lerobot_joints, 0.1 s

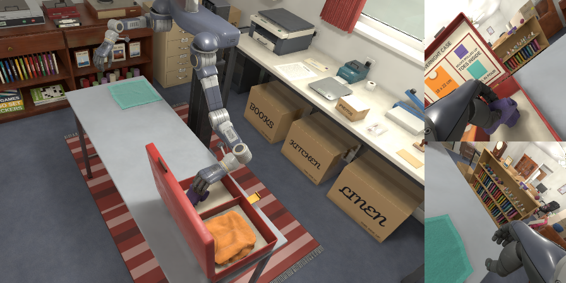R joints 102 68 -95 120 79 -56 -16, 386 -296 157, 7 4 -100, 86 50 9, 40, tips 15 19 124, 21 74 125, 4 75 125, -13 75 122, -28 77 109. L joints 91 41 -21 58 72 -82 -76, 348 651 96, 39 -2 -92, -92 5 -39, 9, tips 14 -36 123, 21 -60 126, 4 -61 125, -13 -55 122, -28 -57 109. Torso joints 556. Base. Camera 862 1267 1120, -49 -55 -68, -82 56 13
{"right_j1.pos": 102.4, "right_j2.pos": 68.3, "right_j3.pos": -94.8, "right_j4.pos": 119.6, "right_j5.pos": 79.3, "right_j6.pos": -55.9, "right_j7.pos": -15.6, "right_grip.pos": 42, "right_thumb_x.pos": 14.8, "right_thumb_y.pos": 19.0, "right_thumb_z.pos": 124.2, "right_index_x.pos": 21.0, "right_index_y.pos": 74.3, "right_index_z.pos": 125.2, "right_middle_x.pos": 4.1, "right_middle_y.pos": 74.6, "right_middle_z.pos": 125.3, "right_ring_x.pos": -12.6, "right_ring_y.pos": 75.2, "right_ring_z.pos": 121.6, "right_little_x.pos": -28.0, "right_little_y.pos": 77.4, "right_little_z.pos": 109.0, "left_j1.pos": 90.5, "left_j2.pos": 41.4, "left_j3.pos": -20.7, "left_j4.pos": 58.2, "left_j5.pos": 71.9, "left_j6.pos": -81.7, "left_j7.pos": -76.3, "left_grip.pos": 10, "left_thumb_x.pos": 14.1, "left_thumb_y.pos": -36.1, "left_thumb_z.pos": 123.5, "left_index_x.pos": 20.8, "left_index_y.pos": -59.8, "left_index_z.pos": 125.5, "left_middle_x.pos": 3.7, "left_middle_y.pos": -61.0, "left_middle_z.pos": 125.0, "left_ring_x.pos": -12.9, "left_ring_y.pos": -54.6, "left_ring_z.pos": 122.1, "left_little_x.pos": -27.6, "left_little_y.pos": -56.9, "left_little_z.pos": 109.2, "t1.pos": 555.8, "forward.pos": 0.0, "left.pos": 0.0, "turn_left.pos": 0.0}

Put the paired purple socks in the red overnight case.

{"right_j1.pos": 102.4, "right_j2.pos": 68.3, "right_j3.pos": -94.8, "right_j4.pos": 119.6, "right_j5.pos": 79.3, "right_j6.pos": -55.9, "right_j7.pos": -15.6, "right_grip.pos": 42, "right_thumb_x.pos": 14.9, "right_thumb_y.pos": 18.8, "right_thumb_z.pos": 124.2, "right_index_x.pos": 21.1, "right_index_y.pos": 74.9, "right_index_z.pos": 125.2, "right_middle_x.pos": 4.1, "right_middle_y.pos": 74.8, "right_middle_z.pos": 125.4, "right_ring_x.pos": -12.6, "right_ring_y.pos": 75.2, "right_ring_z.pos": 121.5, "right_little_x.pos": -28.0, "right_little_y.pos": 77.8, "right_little_z.pos": 109.0, "left_j1.pos": 89.6, "left_j2.pos": 41.1, "left_j3.pos": -21.8, "left_j4.pos": 55.5, "left_j5.pos": 73.2, "left_j6.pos": -78.8, "left_j7.pos": -78.7, "left_grip.pos": 0, "left_thumb_x.pos": 15.3, "left_thumb_y.pos": -41.8, "left_thumb_z.pos": 122.5, "left_index_x.pos": 21.0, "left_index_y.pos": -54.7, "left_index_z.pos": 123.5, "left_middle_x.pos": 3.8, "left_middle_y.pos": -58.5, "left_middle_z.pos": 124.1, "left_ring_x.pos": -12.9, "left_ring_y.pos": -54.2, "left_ring_z.pos": 122.0, "left_little_x.pos": -27.5, "left_little_y.pos": -57.1, "left_little_z.pos": 109.2, "t1.pos": 555.9, "forward.pos": 0.0, "left.pos": 0.2, "turn_left.pos": 0.0}
